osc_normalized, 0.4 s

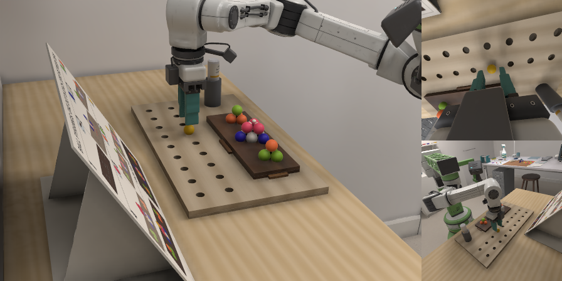R 886 36 60, 0 0 -100, 23 -97 0, 35. Camera 954 1120 532, -10 -89 -44, -99 10 1

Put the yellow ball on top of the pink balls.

[-0.002, 0.006, -0.139, 0.000, 0.000, 0.000, 0.58]
